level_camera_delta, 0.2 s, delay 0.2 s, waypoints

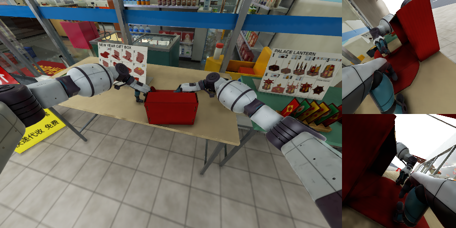R 53 524 612, -49 87 3, -87 -49 2, 4, tips 25 41 130, 26 77 135, 9 54 93. L -172 547 615, 8 100 0, -100 8 2, 29, tips 24 -24 133, 25 -93 135, 9 -55 93. Base. Head 0 48. Camera 1347, 0 74 67, 100 0 0

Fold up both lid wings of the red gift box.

R499520501499499504513t499488503i500500500m500500500 L507506502499500500501t500501500i500500500m500500500 B500500500
